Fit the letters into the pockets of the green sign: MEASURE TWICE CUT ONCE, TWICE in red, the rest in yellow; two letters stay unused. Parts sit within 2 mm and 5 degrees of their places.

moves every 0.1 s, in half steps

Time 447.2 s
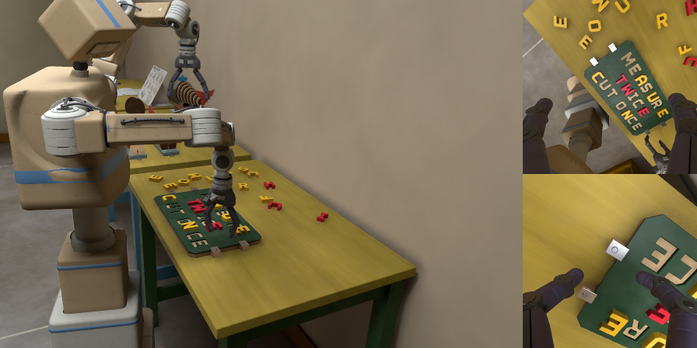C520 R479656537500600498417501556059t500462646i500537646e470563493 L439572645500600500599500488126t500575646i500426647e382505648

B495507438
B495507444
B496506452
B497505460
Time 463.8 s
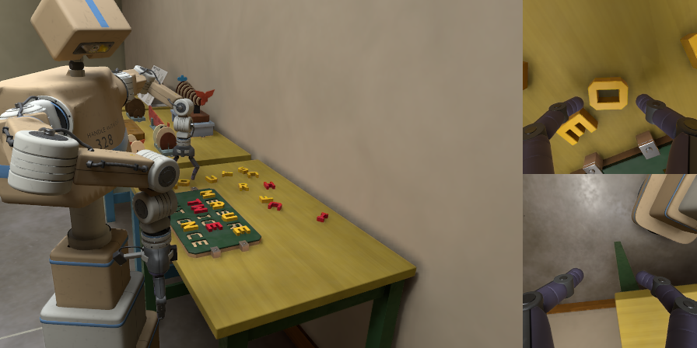C520 R454647440500600500469500595059t500462646i500537646e419557407 L427668677500600500600500502059t500538646i500462647e383566681

hold
L496506500
L496514500498500499500
L496516499
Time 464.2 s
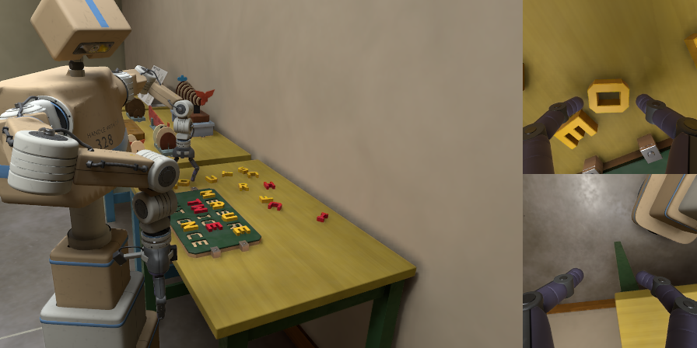C520 R454647440500600500469500595059t500462646i500537646e419557407 L427670677500600500600500502059t500538646i500462647e384566681

L496514499
hold
L498500499
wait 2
L499498497t500495500i500505500
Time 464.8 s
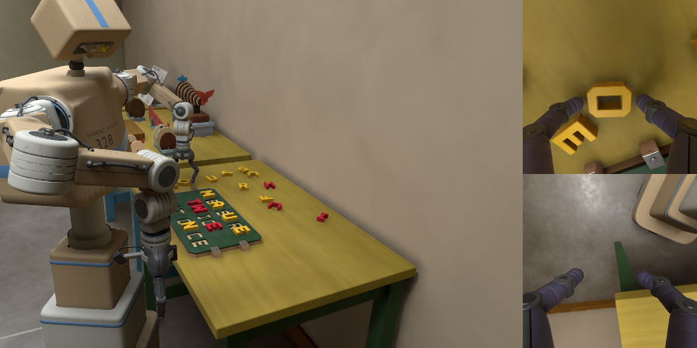C520 R454647440500600500469500595059t500462646i500537646e419556407 L426672677500600499600500502059t500538646i500462647e385566681

L499500497503502499500
Lt500495500i500505500
L496498499500500500500t500495500i500505500
Lt500495500i500505500
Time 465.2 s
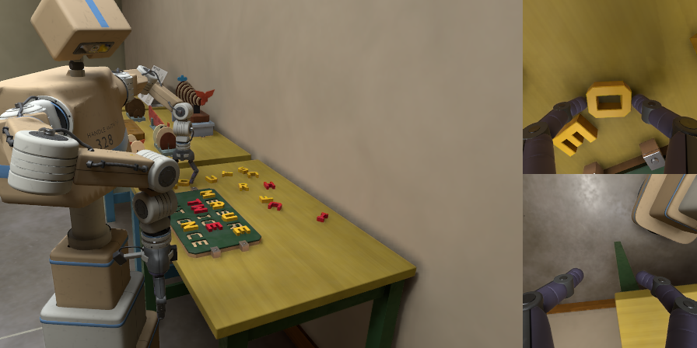C520 R454647440500600500469500595059t500462646i500537646e419557407 L426672677501600500600499501048t500532646i500467647e385566681

L498496499t500498500i500501500
L498486499t500496499i500508499
L499474497t500491497i500515496
L500460489t500487496i500521494
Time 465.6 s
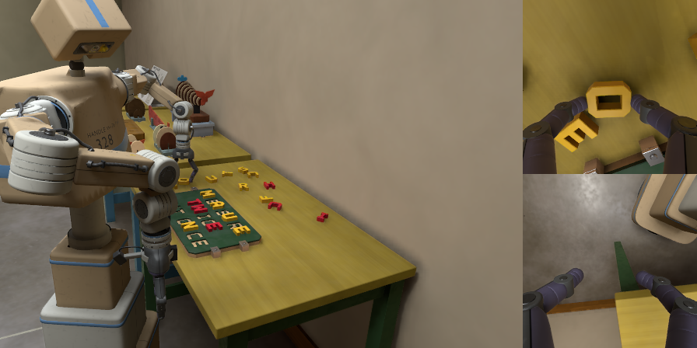C520 R454647440500600500469500595059t500462646i500537646e419557407 L426670677501600500600499501045t500530646i500469647e384566681

L503452475500496500500
L510456440500490500500t500486497i500520495
L515466403500486500500
L522480376500484500500
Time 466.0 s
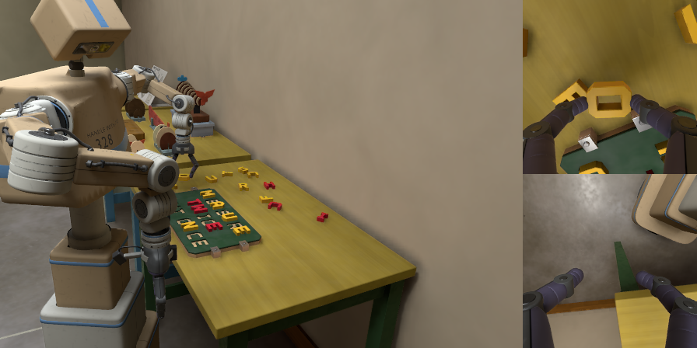C520 R454647440500600500469500595059t500462646i500537646e419556407 L429662665501600500600499507044t500530646i500469646e384566681

L525490362500480500500
L524496357499478502500
L524498353497478501500e655502452
L523498357497478501500e660502428
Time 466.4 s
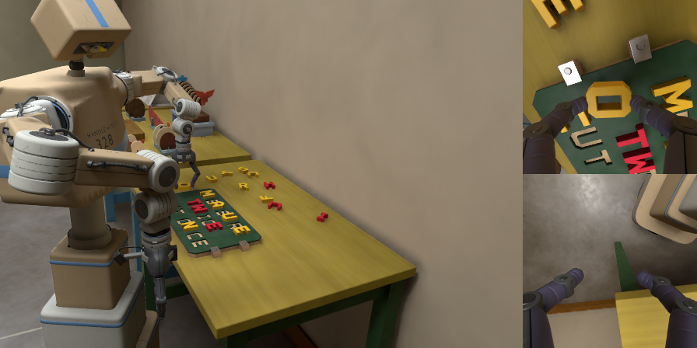C520 R454647440500600500469500595059t500462646i500537646e419557407 L434661636501600501598499521044t500530646i500469646e411566676

L522498358498478499500
L523498357500478500500
L523498357498480499500
L522502358497480501500
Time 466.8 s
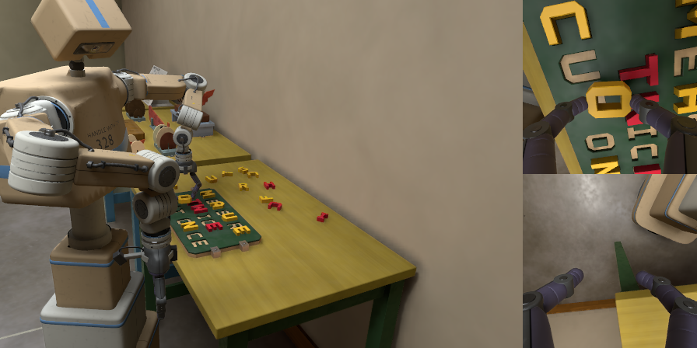C520 R454647440500600500469500595059t500462646i500537646e419557407 L440661606501600501593499536044t500530646i500469646e442568652

L519508370497480501500e575502364
L514514401498484499500e551492389
L509518437498490499500
L504516472
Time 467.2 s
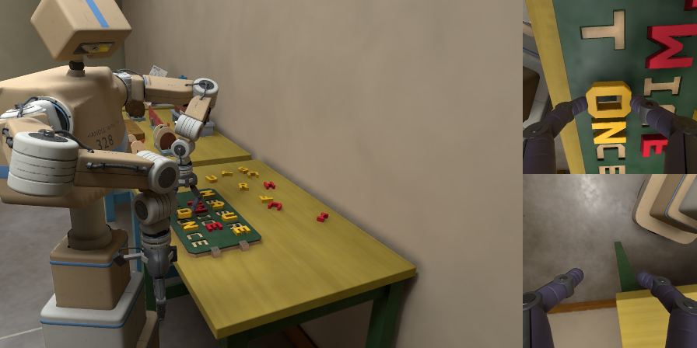C520 R454648439500600500469500595059t500462646i500537646e419556406 L443664584500600501589500546044t500530646i500469646e454568629

L500512494
L499506502
hold
hold
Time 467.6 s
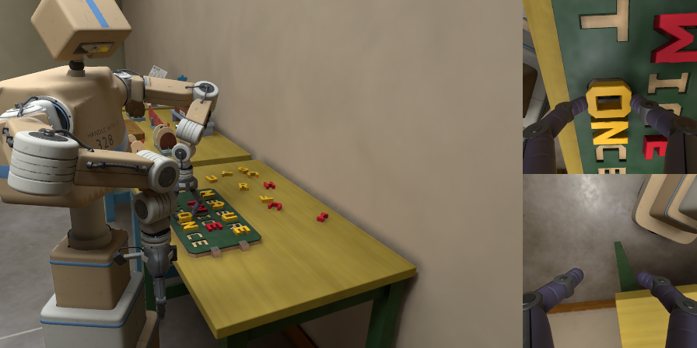C520 R454647440500600500469500595059t500462646i500537646e419556406 L444666583500600500589500546044t500530646i500469646e454570628

hold
hold
hold
L496498505
hold
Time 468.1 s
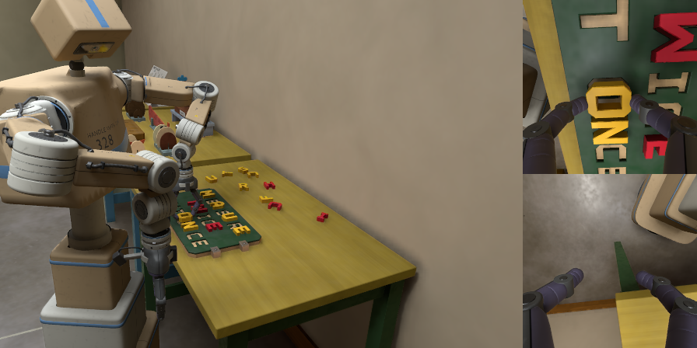C520 R454647440500600500469500595059t500462646i500537646e419556406 L443666583500600500589500546044t500530646i500469646e454570628

L496498505
hold
hold
hold
L497498501503500499500
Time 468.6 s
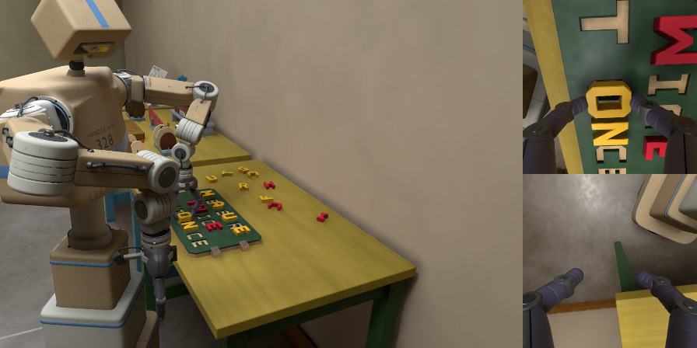C520 R454647440500600500469500595059t500462646i500537646e419556406 L443666584500600500589500546044t500530646i500469646e454570629

L498502499
L498504499504500501500
L497506501
L497508501
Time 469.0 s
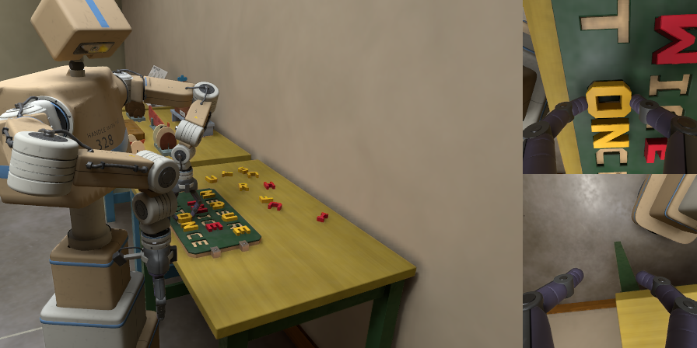C520 R454647440500600500469500595059t500462646i500537646e419556406 L443667583499600502589499546044t500530646i500469646e454571626

L497508501
L497506501
L497504503
hold
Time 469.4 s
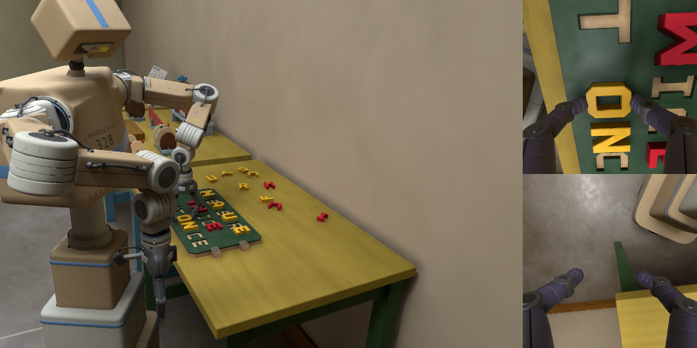C520 R454647440500600500469500595059t500462646i500537646e419556406 L443669583499600502589499546044t500530646i500469646e454572626

hold
Lt500489497i500517496
L499500504t500496499i500506499
Lt500501500i500499500
L497496501t500503500i500497500
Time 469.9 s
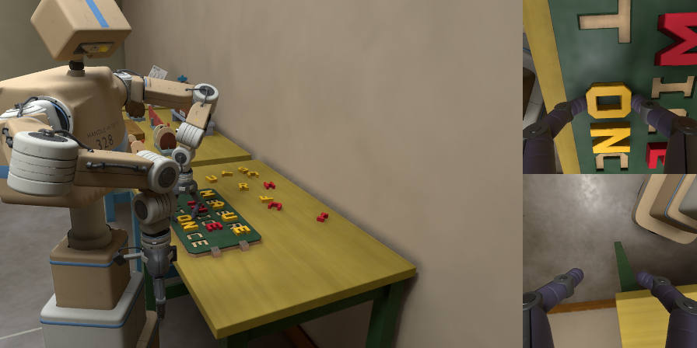C520 R454647440500600500469500595059t500462646i500537646e419556406 L443669583499600502589500546047t500531646i500468646e454572626

L497490501t500505500i500495500
L499482504t500507500i500494500
L498472512t500505500i500496500
L495466524i500498500
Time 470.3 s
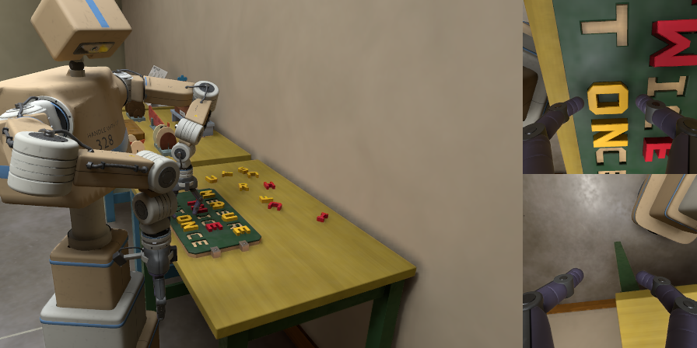C520 R454647440500600500469500595059t500462646i500537646e419556406 L443665585500600502589499546058t500538646i500463646e454570627

L489468556498496499500
L485476591498494499500
L477486616500492500500
L471494628500492500500e422484626
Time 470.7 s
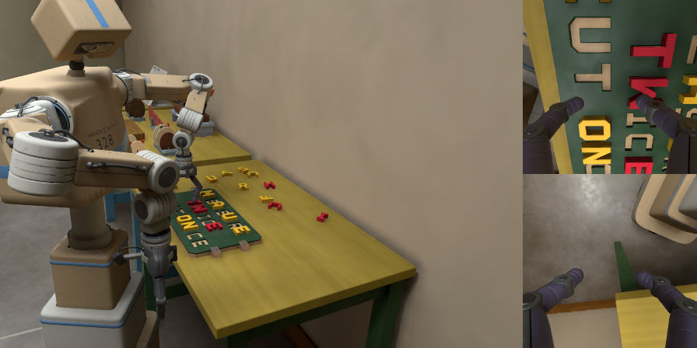C520 R454647440500600500469500595059t500462646i500537646e419556406 L440661604500600501586499550059t500538646i500463646e447566646

L466498628500492500500
L462498629500492500500
L456498627500492500500
L450500625500490500500
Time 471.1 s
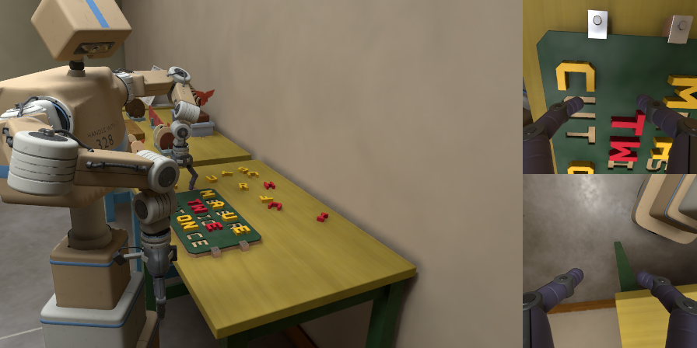C520 R454647440500600500469500595059t500462646i500537646e419557406 L432661631500600500583500555059t500538646i500463646e421564672

L448500619500490500500
L444500618501492498500
L441504615501492498500
L440512606500492500500
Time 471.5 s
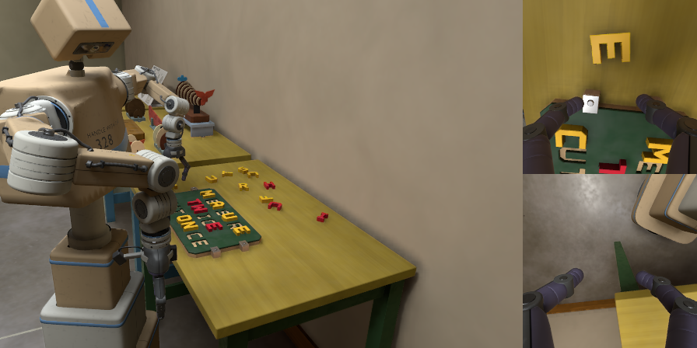C520 R454647440500600500469500595059t500462646i500537646e419557406 L420662655501600499579500561059t500538646i500463646e384566681

L450520580
L467524552503498499500
L484522526503498499500
L493516508
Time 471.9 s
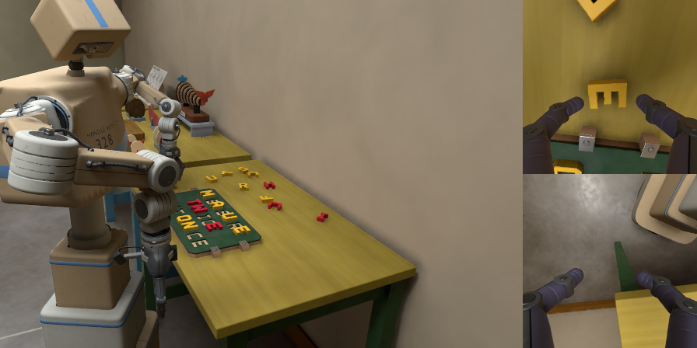C520 R454647440500600500469500595059t500462646i500537646e419557407 L414667665501600500578500562059t500538646i500463646e372566680

L497508501
hold
hold
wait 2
L499496497
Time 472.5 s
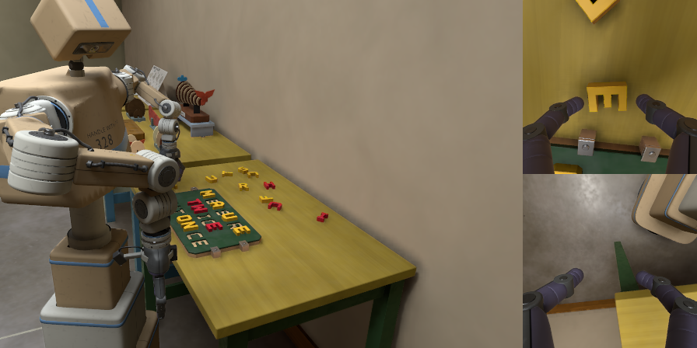C520 R454647440500600500469500595059t500462646i500537646e419557407 L414668665501600500578499562059t500538646i500463646e373566680

L500496494
hold
hold
hold
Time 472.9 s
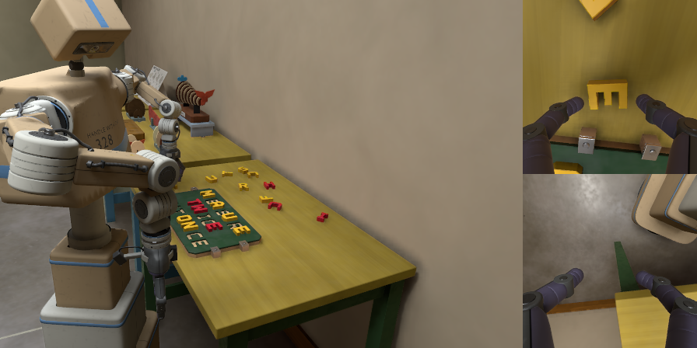C520 R454647440500600500469500595059t500462646i500537646e419557407 L415668664501600500578499562059t500538646i500463646e373566681

L496506499
L494516498499500502500
L496518499e524492505
L496512499
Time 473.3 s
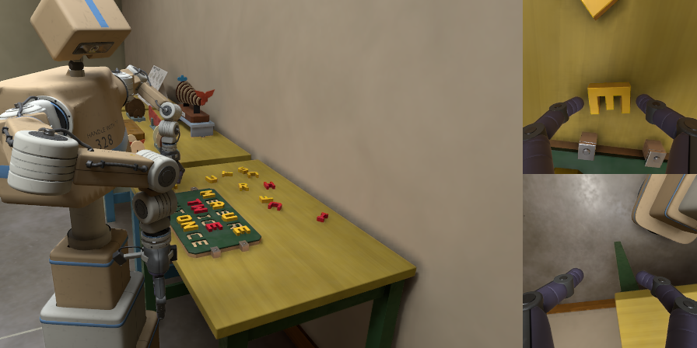C520 R454647440500600500469500595059t500462646i500537646e419556407 L414671664500600500578500562059t500538646i500463646e376566681

L498506499
hold
hold
hold
L499498497t500495500i500505500
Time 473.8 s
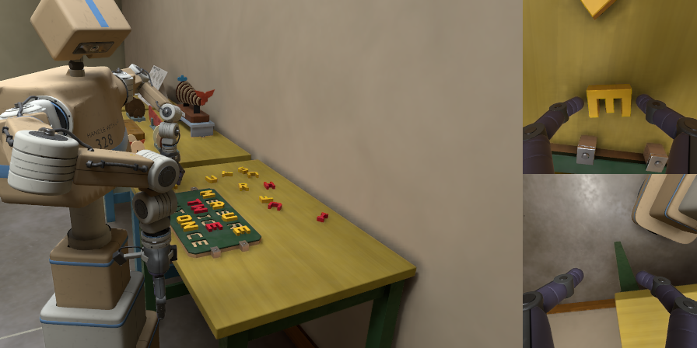C520 R454647440500600500469500595059t500462646i500537646e419556407 L414672664500600500578500562059t500538646i500463646e377566681

L497500497501500498500
Lt500495500i500505500
Lt500495500i500505500
Lt500495500i500505500
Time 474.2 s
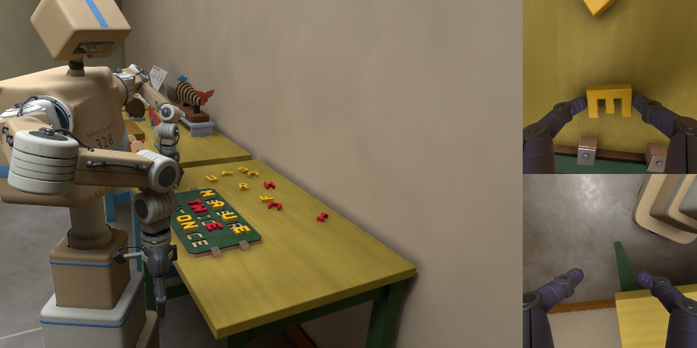C520 R454647440500600500469500595059t500462646i500537646e419556407 L414672664500600500578500562048t500532646i500468646e377566681

L500496500t500500501i500501500
L500486500t500496499i500508499e502494501
L499474497t500490497i500515496e496488500
L503460493t500486496i500520495e494490500
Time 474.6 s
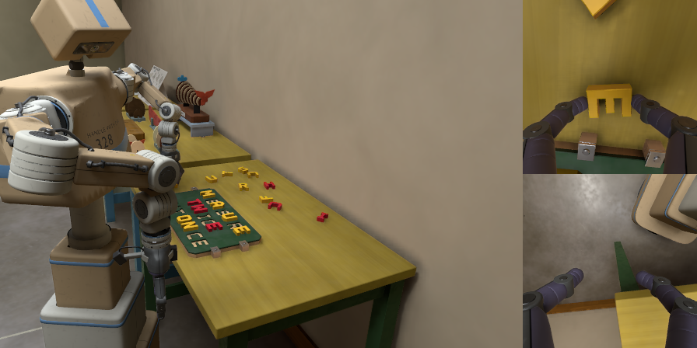C520 R454647440500600500469500595059t500462646i500537646e419556407 L414670664500600500578500562045t500531646i500469646e376564681

L516452487500502500500e502494501
L544458468502506501500t500486497i500521495e542508503
L574466447500508500500e590510504
L594482433500510500500
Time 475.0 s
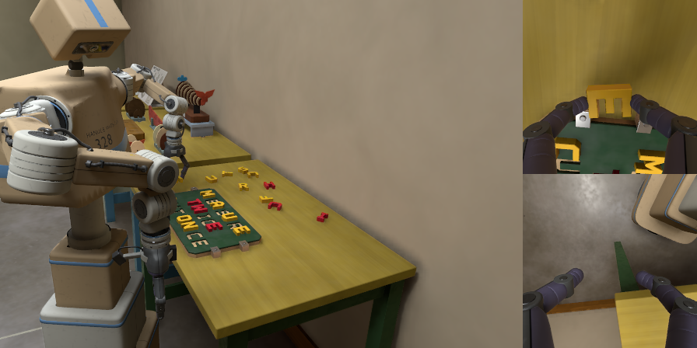C520 R454647440500600500469500595059t500462646i500537646e419556407 L423662658501600500580499560044t500530646i500470646e384565681

L605492422500512500500
L605496420500512500500
L606498418500512500500e645498450
L603502421500512500500e632496439
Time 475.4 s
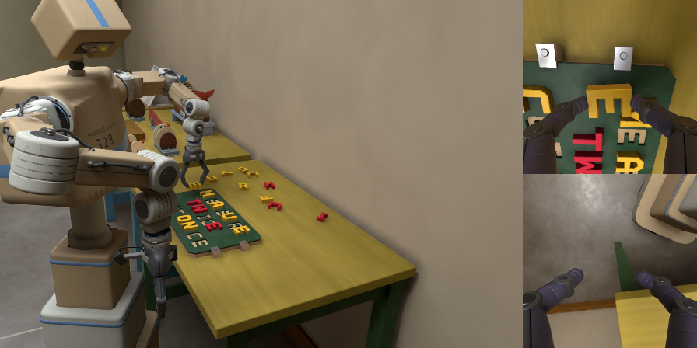C520 R454647440500600500469500595059t500462646i500537646e419556407 L446661641500600500585500553044t500530646i500470647e413566675

L598506428501512498500e614506432
L576514441499510497500e582516441
L546518464e550514459
L522516483
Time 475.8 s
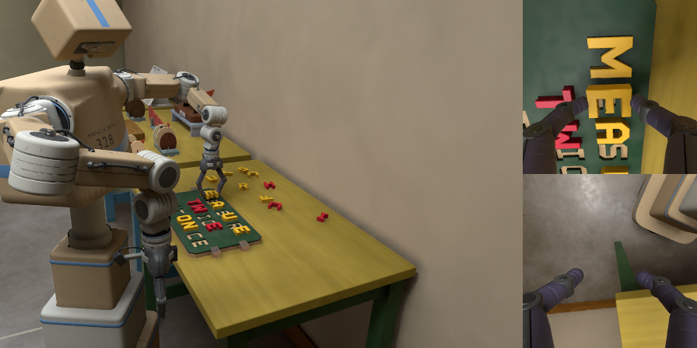C520 R454648440500600500469500595059t500462646i500537646e419556406 L462664629500600500588500547044t500530646i500470647e431568664

L504512495
L497506501500500500500
hold
hold
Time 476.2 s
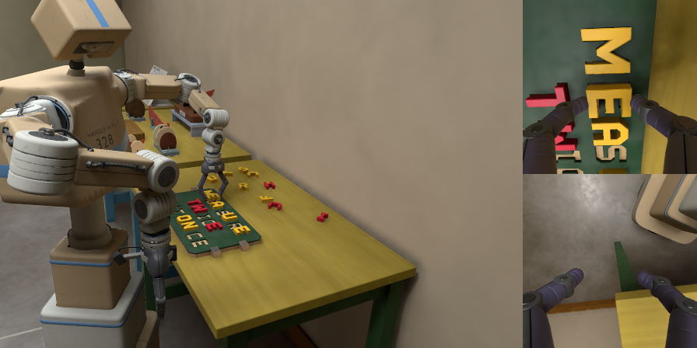C520 R454647440500600500469500595059t500462646i500537646e419556406 L463666629500600500588500547044t500530646i500470647e432569663

hold
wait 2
L497498503
hold
hold
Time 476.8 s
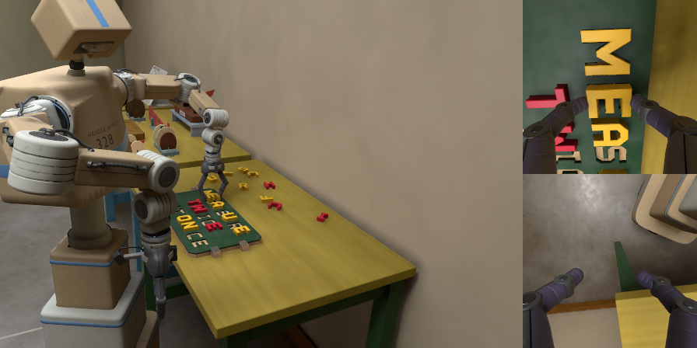C520 R454647440500600500469500595059t500462646i500537646e419556406 L463666629500600500588500547044t500530646i500470647e432569663

hold
L498498499
L497500497504502501500
L497502497
L499506497
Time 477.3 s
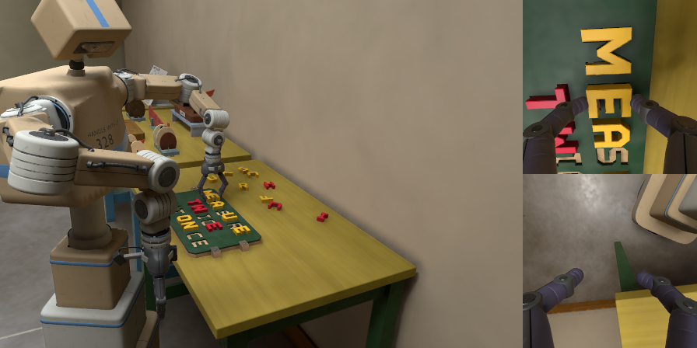C520 R454647440500600500469500595059t500462646i500537646e419556406 L463667628499600502589500546044t500530646i500470647e433569662

L498508499
L497510501
L497506501
hold
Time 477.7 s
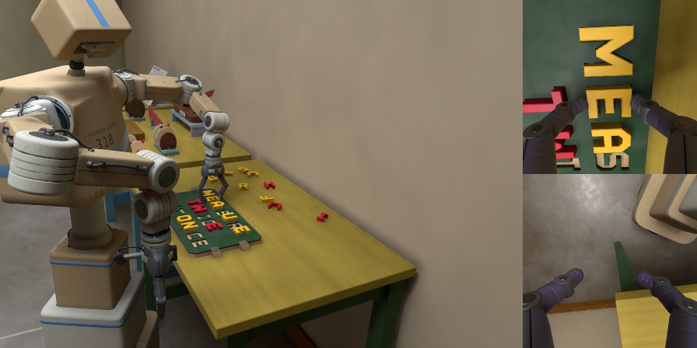C520 R454647440500600500469500595059t500462646i500537646e419556406 L463669628500600502589500546044t500530646i500470647e434570661

hold
L497498501t500490497i500516496
L497500501t500496499i500505499
Lt500501500i500499500
L497496501t500503500i500497500
L497490501t500505500i500495500
L499480502t500506500i500493500
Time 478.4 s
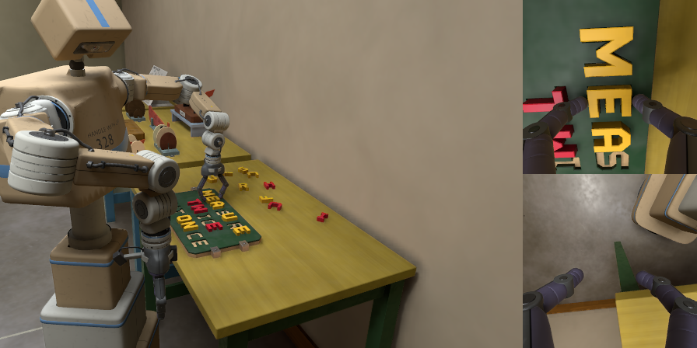C520 R454647440500600500469500595059t500462646i500537646e419556406 L463668629499600502589500546052t500535646i500466646e433570661

L501470509503502499500i500495500
L502466524506504500500t500502500i500498500
L505470560513510501500
L509476595521514502500
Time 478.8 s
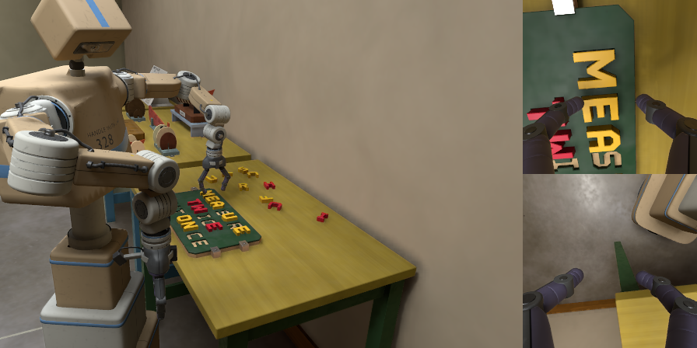C520 R454647440500600500469500595059t500462646i500537646e419556406 L464662637500600508591497541059t500538646i500463646e432566663

L512484625526518504500
L514494638528522504500
L514498642530522505500e497496503
L515500647532522506500e500498500
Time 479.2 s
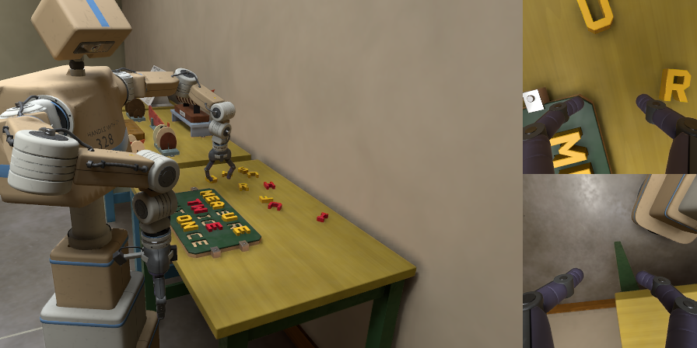C520 R454647440500600500469500595059t500462646i500537646e419556406 L467661666499596528596494526059t500538646i500463646e429565666

L515498645531522508500e503500497
L515498645533522508500e512508490
L516504643533522508500e513522488
L513512629529520509500e516538485
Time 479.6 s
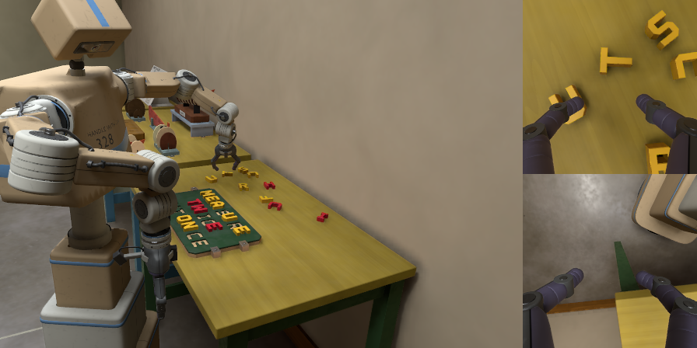C520 R454647440500600500469500595059t500462646i500537646e419556406 L471662697498588548599497510059t500538646i500463646e430566665

L510522602523516507500
L507524565518510505500
L502524533
L501518509
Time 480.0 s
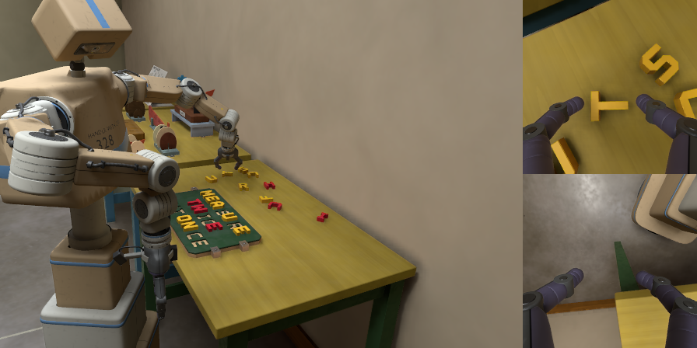C520 R454647440500600500469500595059t500462646i500537646e419557406 L472667710497583556600500505059t500538646i500463646e433574662

L498508499
hold
hold
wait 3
L499496497
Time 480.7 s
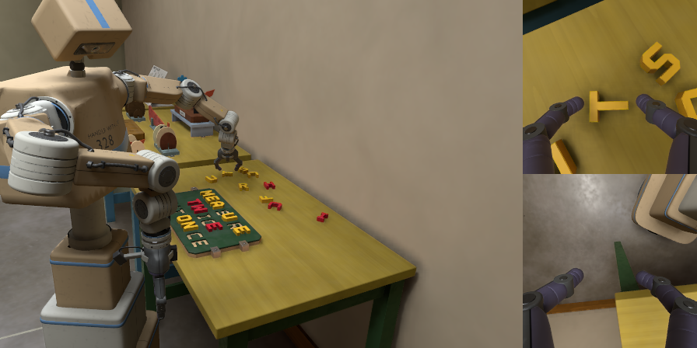C520 R454647440500600500469500595059t500462646i500537646e419557406 L472668710498583556600499504059t500538646i500463646e433575661

hold
hold
hold
L497506497
L496514494
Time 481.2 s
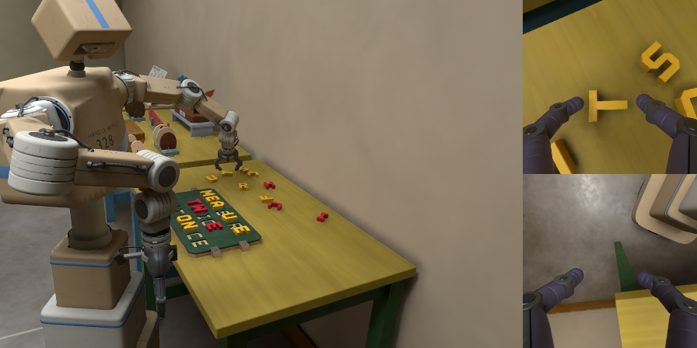C520 R454647440500600500469500595059t500462646i500537646e419557406 L472669709498583556600499504059t500538646i500463646e433575661

L496516494
L494514498
hold
L498500499500502500500
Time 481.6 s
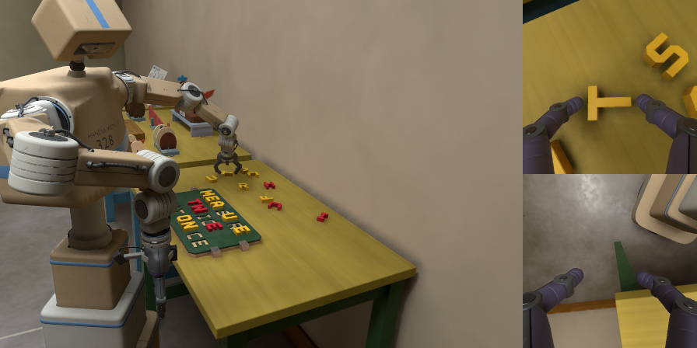C520 R454647440500600500469500595059t500462646i500537646e419557406 L472672709498583556600499504059t500538646i500463646e434577660

hold
hold
Lt500495500i500505500
L497498501
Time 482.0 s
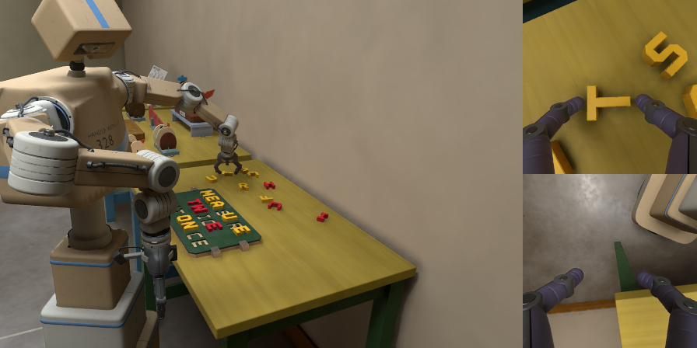C520 R454647440500600500469500595059t500462646i500537646e419557406 L472672709498583556600500503054t500536646i500465647e434577660

Lt500495500i500505500
Lt500495500i500505500
Lt500495500i500505500
L496494499t500499500i500501500
L496484499t500495499i500508499
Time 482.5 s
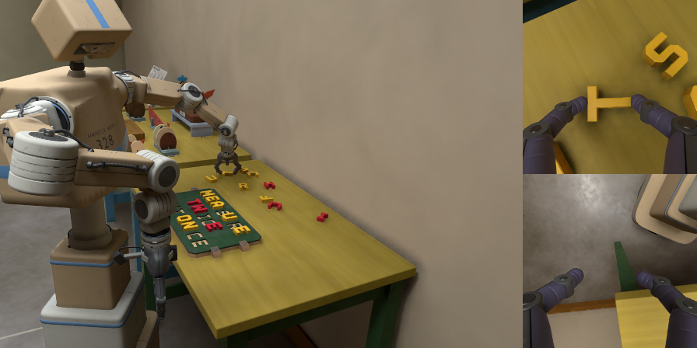C520 R454647440500600500469500595059t500462646i500537646e419557406 L472672709498583556600500503047t500531646i500468647e434577660

L497472497t500490497i500516496
L496458494499494497500t500486496i500521494
L491452484497486492500
L483456461489470479500t500486496i500521494
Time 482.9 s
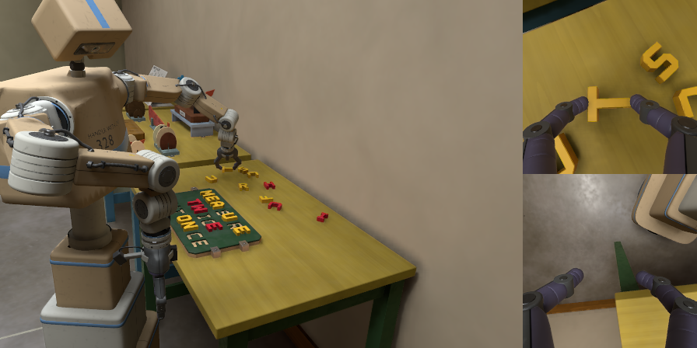C520 R454647440500600500469500595059t500462646i500537646e419557406 L472665707498583555600497508044t500530646i500470646e431572663

L473464441481452465500t500486497
L467478423476434457500
L466490416471426457500
L463496411469420458500
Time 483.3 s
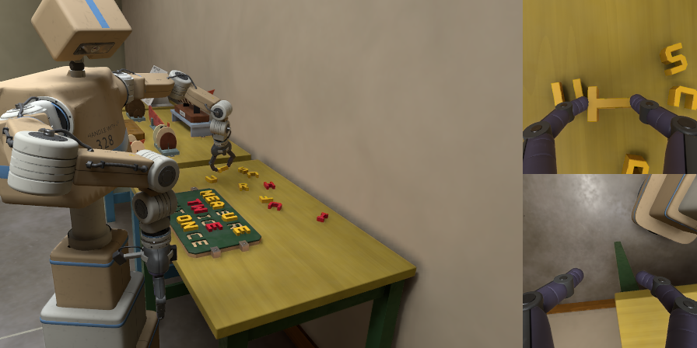C520 R454647440500600500469500595059t500462646i500537646e419557406 L466661692503591542583475550044t500530646i500470646e420567672

L463498411469420463500
L464498409466416466500
L463498411464416471500
L463498411462414475500
